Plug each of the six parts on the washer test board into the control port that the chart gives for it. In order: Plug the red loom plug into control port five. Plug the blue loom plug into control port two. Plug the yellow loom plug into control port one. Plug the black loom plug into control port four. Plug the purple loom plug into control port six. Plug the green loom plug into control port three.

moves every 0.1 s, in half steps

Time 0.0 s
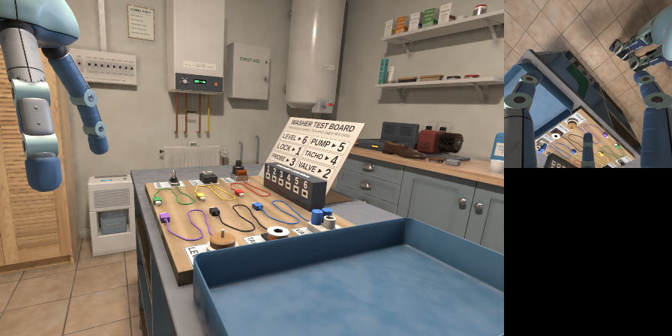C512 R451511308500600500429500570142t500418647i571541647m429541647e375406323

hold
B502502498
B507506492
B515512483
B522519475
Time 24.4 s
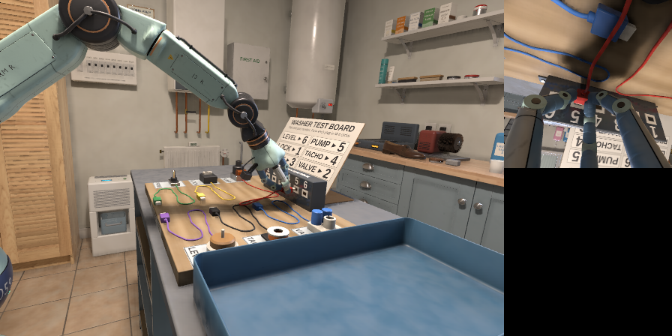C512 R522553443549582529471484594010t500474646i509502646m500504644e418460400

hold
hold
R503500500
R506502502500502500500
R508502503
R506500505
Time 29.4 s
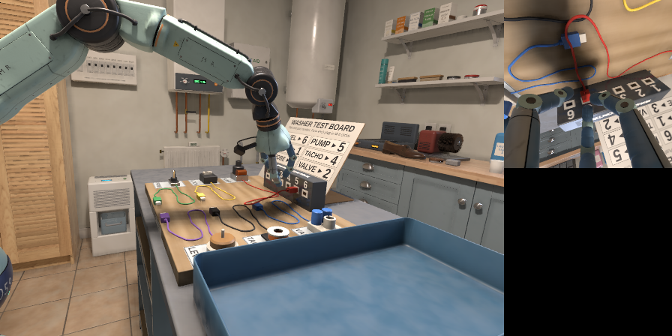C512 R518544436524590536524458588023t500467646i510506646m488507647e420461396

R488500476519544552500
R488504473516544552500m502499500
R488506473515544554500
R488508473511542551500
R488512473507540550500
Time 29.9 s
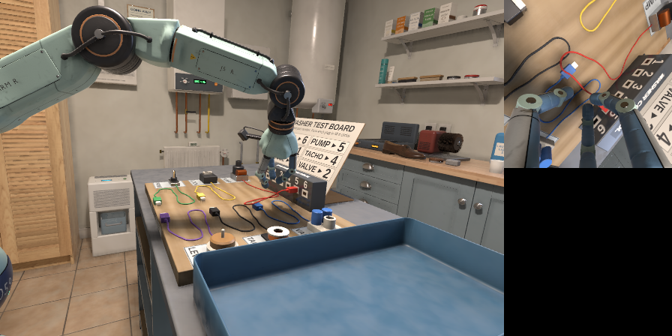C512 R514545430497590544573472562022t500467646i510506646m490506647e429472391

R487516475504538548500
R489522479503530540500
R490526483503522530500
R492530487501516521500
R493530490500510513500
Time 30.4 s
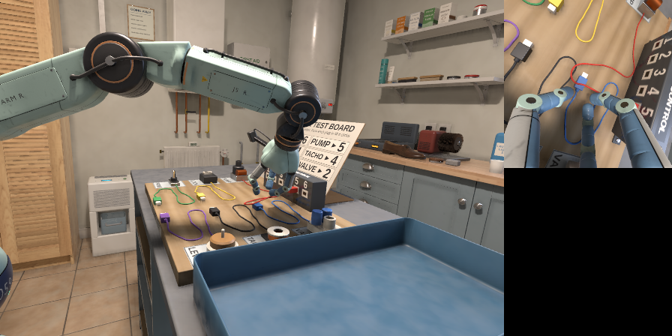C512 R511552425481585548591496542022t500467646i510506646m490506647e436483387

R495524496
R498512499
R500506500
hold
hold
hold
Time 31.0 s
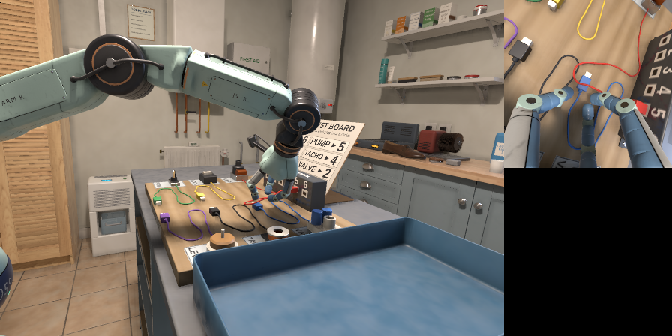C512 R510554424481585549591497541022t500467646i510506646m490506647e437484387

R506514499
R510530500499500502500
R509536502
R502530504
R494520511
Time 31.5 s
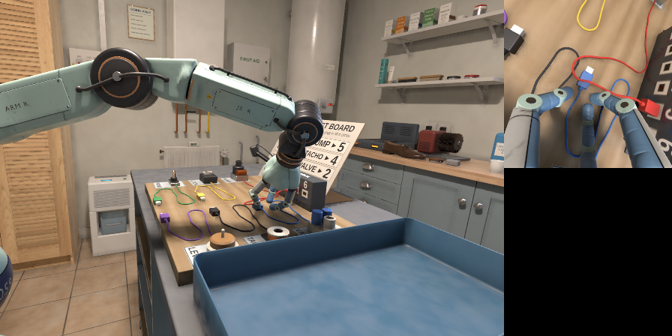C512 R512561425480585548591498541022t500467646i510506646m490506647e439489387

R490512517
R489506522
R489504522
R491502518
R496500512
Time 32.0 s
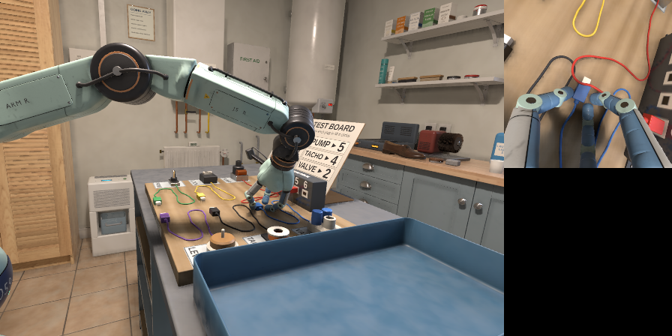C512 R509563430480585548591498541021t500467646i510506646m490505646e437487390

R498500506m499501500
hold
hold
hold
Rt500505500i497498500m504498500
R500502500
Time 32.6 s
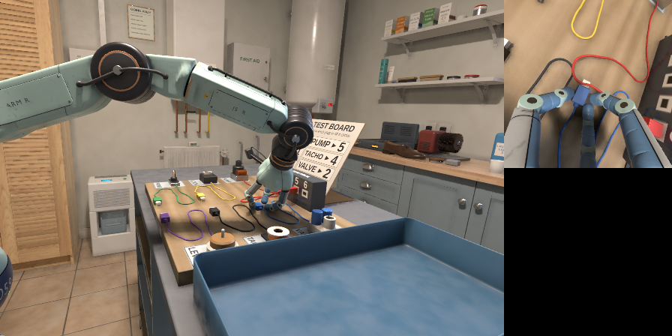C512 R509563431480585548591498541018t500469646i509505646m491505647e437486390

Rt500505500i496498500m504497500
R500502500t500502500i496498500m504497500
Rt500499500i496498500m505497500
R501502498i500500499
R507500488i500500499m506496499
R512496474t500513496i484491490m515491489
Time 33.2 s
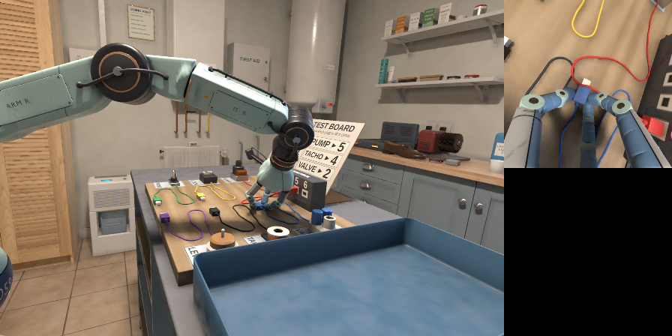C512 R509563429480585548591498541015t500469647i509504647m495503648e437487390

R518494463t500525489i470484477m527484475
R523492457t500527488i468484474m529483472
R521480459498506499500t500523490i472486478m527485476
R517464468496514499500
R506454495490528500500
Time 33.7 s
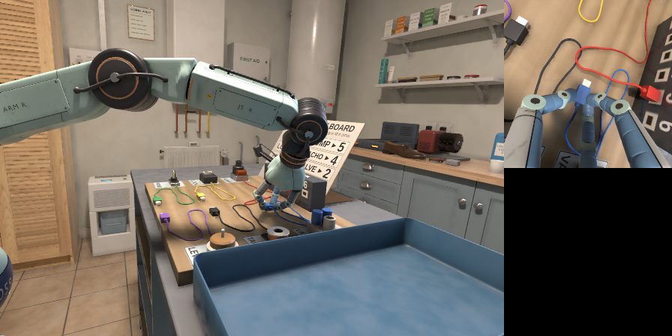C512 R514558419483586548593498537010t500472646i506502646m496502647e439489384

R495456524486544502500
R487464540484552501500t500524489i471485476m528484474
R485470544486556499500
R482478547490556497500t500527487i468483472m531482470
R483484550492554497500t500530485i466482467m534481465
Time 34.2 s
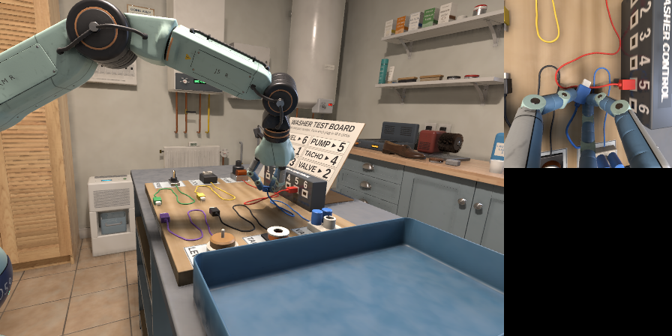C512 R512549429504591540600500490009t500472646i506502646m496502647e426468391

R482490554495554496500t500531484i465481465m535480463
R482494557498554496500
R481496558502556494500
R480500560503554492500
R478502561506554492500
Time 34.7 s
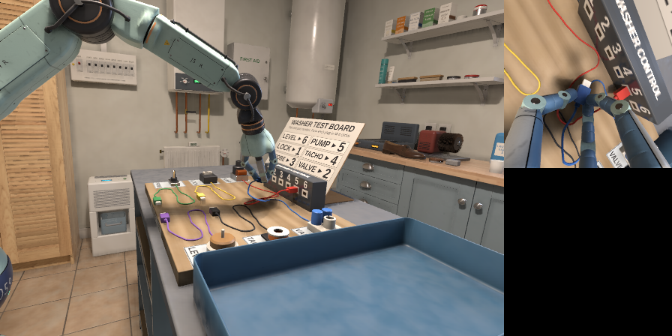C512 R508548444527591532582496442009t500473646i506502646m496502647e414456399

R477506563508554493500
R482508560509550492500
R485512559510546490500
R491516551510536493500
R500522540509526494500
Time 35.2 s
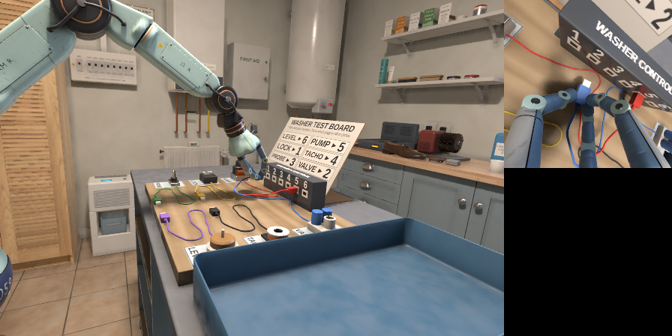C512 R504550460545586523550497413009t500473646i506502646m496502647e409454407

R511520531505516496500t500528486i467482469m533481467
R520512523t500522490i472485477m527484475
R518506513501502498500i473486478m527485476
R511502506
R506498502
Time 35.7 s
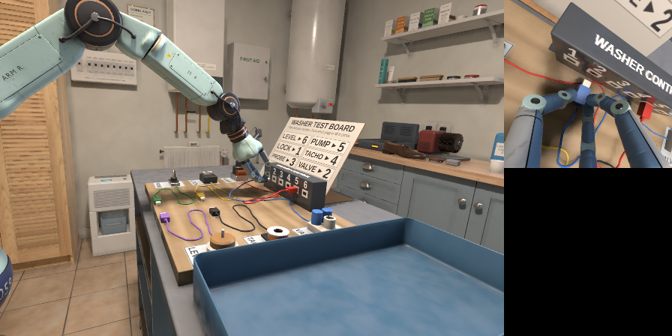C512 R508553465549585522543498410009t500473646i506502646m496503647e411459411

Rm527484476
hold
hold
R506504499499504492500
R510506500499508484500
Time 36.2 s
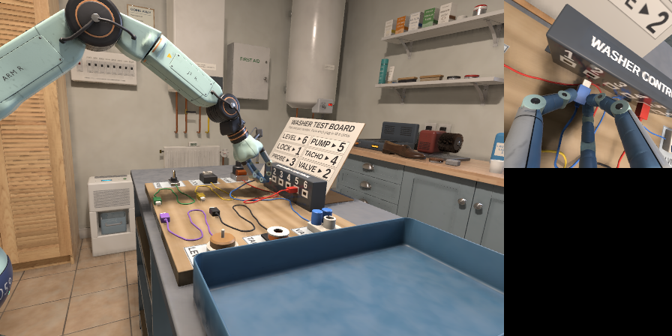C512 R509554465553583520541496409009t500473646i506502646m496502647e411459411

R510504503501504488500
R509500504
R509498504
R506500505
R508500506
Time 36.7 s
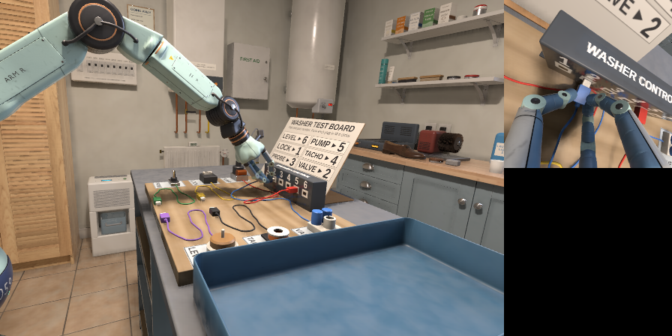C512 R512554466556581520540495409009t500473646i506502646m496502647e412460412

R509498504
R509500504
R510502503t500525488i470484474m530483472
Rt500528486i468482470m533481467
R506500502t500530484i465481466m535480463
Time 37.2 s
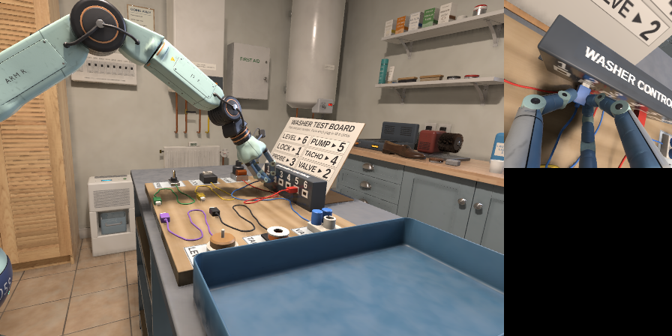C512 R513554467556581520540495409009t500473646i505502646m496502647e413461413

hold
hold
R510502503
R515502506
R518504509i466481466
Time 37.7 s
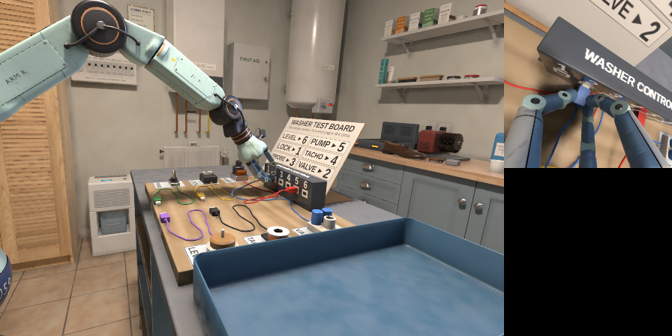C512 R513554467555581520541495409009t500473645i504502645m495502647e413462413

R520504507
R520504507501502498500
R518504506
R506502502
R501504498
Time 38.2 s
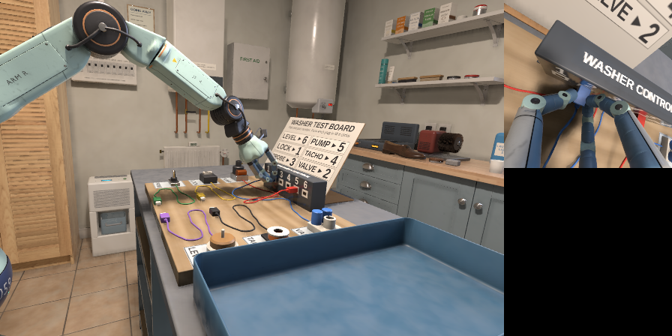C512 R514554468556581520540495409009t500473645i504502645m495503647e414463413

hold
R503502500
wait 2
Rt500491500i498499498m506497495
Rt500486499i506503501m495503499
Rt500483499i505504501m495503500
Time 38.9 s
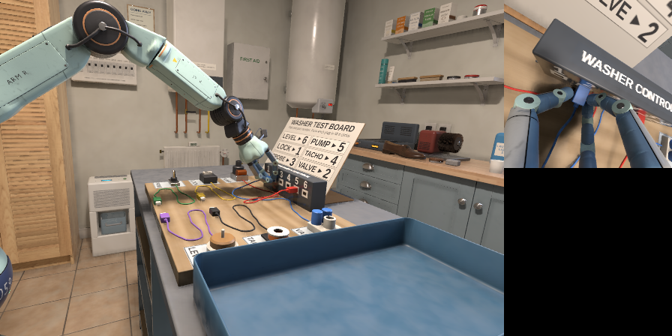C512 R515554467556580520540495408019t500463645i508503646m493504646e413462413

Rt500492500
Rt500503502m498502501
Rt500508501i502501500
Rt500507501
Rt500504500
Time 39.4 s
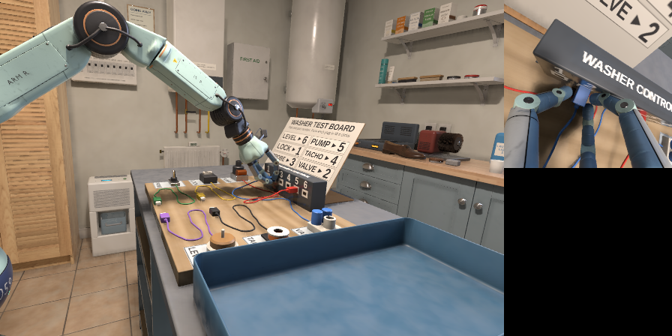C512 R514554468556580520540495408022t500465646i509506646m490506647e414462413

Ri502500501
Ri503500502
Ri503500503
Ri503500502
R498498499
R486482492i502500500
R472464487496496499500i501500499
R462462484482486501500i499500499
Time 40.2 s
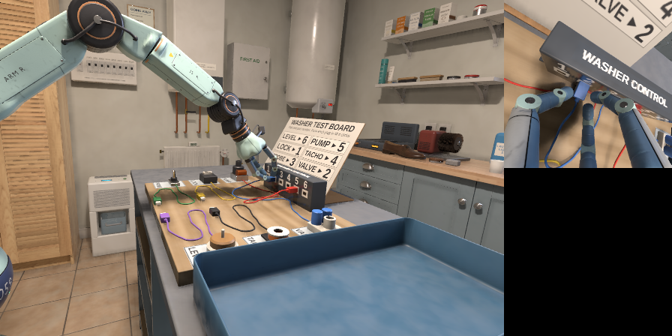C512 R512550466556580520541494409023t500466646i512506648m490506647e411458412

R462470484465474503500i498500499
R462482487456468505500t500500501
R462488487454464505500
R458492486452462507500
R455496486453462509500
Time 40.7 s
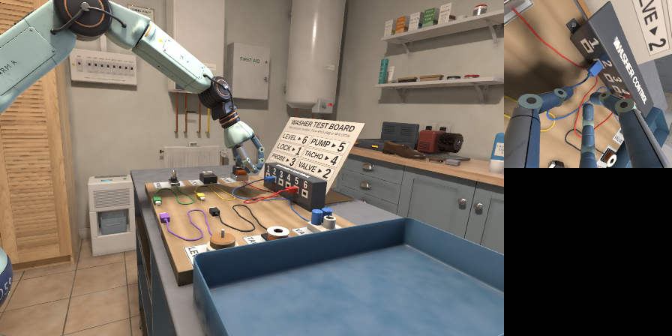C512 R501545462549587504566465433022t500466647i510506647m490506647e405454412

R454498488453460512500
R455498486455460513500
R454500485455460516500
R452502487457462517500
R451504488458462519500
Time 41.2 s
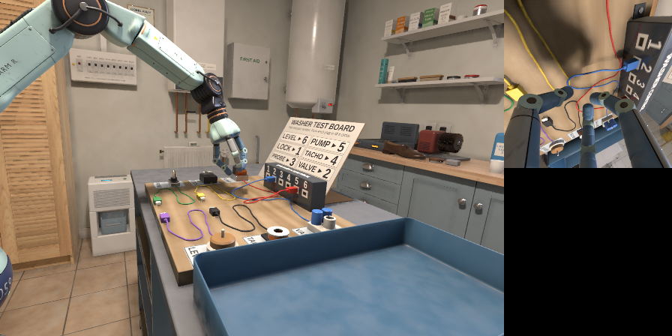C512 R488544457540590484588457480022t500466647i510506647m490506647e402453414

R451506485459460521500
R451508485459462524500
R449512484461462525500
R450514487463464525500
R454516485468468526500
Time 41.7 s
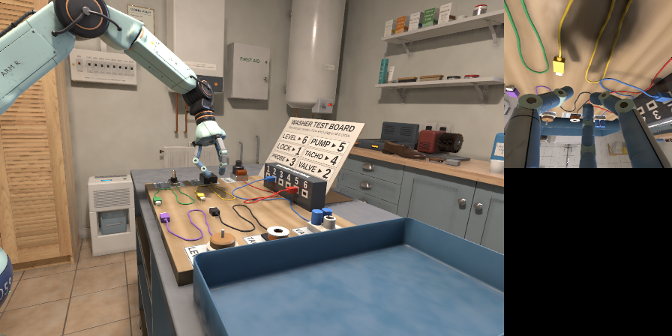C512 R474547453531588464594478527022t500466647i510506647m490506647e399453418

R460522487474474521500
R468526489481480515500
R474528491487488510500
R482526494492494507500
R490520497
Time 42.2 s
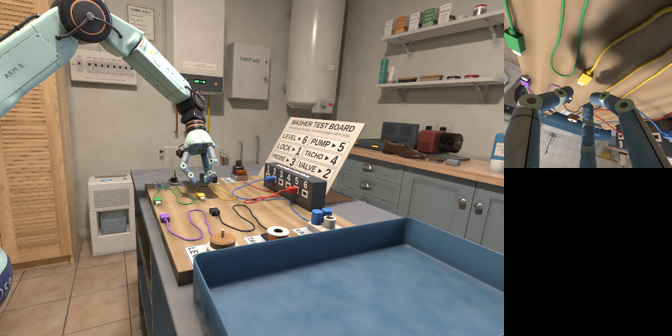C512 R465553450526585454589496545022t500466647i510506647m490506647e399455421

R497512500
hold
hold
hold
R502516504
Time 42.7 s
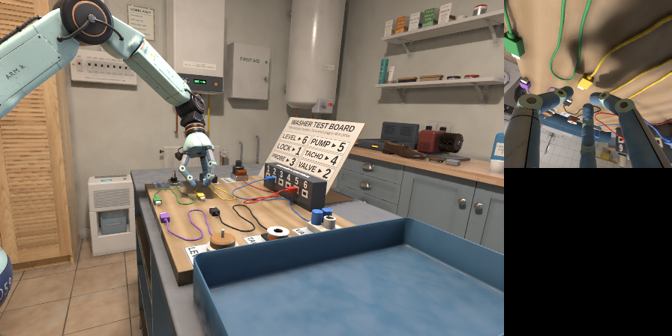C512 R465555450526585454589497545022t500466647i510506647m490506647e399455421

R502532507502498501500
R502536507
R500528503500500500500
R500520500
R500512500
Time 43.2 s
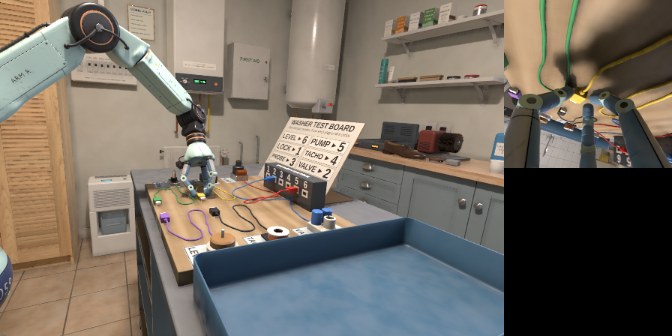C512 R465562451526585455589497545022t500466647i510506647m490506647e402459424

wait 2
Ri502501501
Ri503501501
Rt500506500i497498501m505497500
hold
R500502500t500506500i496497500m505497500
